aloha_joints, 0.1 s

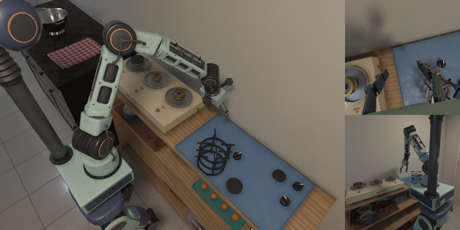R joints -22 30 -46 106 44 41 -50, 572 -110 159, 33 1 -94, 4 -100 0, 95. Torso joints 405. Base. Camera -72 -527 980, 43 49 -76, 75 -66 1
[-0.377, 0.520, -0.796, 1.859, 0.765, 0.709, -0.871, 0.69, 0.405, 0.000, 0.000, 0.000]

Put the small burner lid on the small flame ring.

[-0.245, 0.577, -0.778, 1.808, 0.834, 0.733, -0.988, 0.69, 0.405, 0.000, 0.000, 0.000]
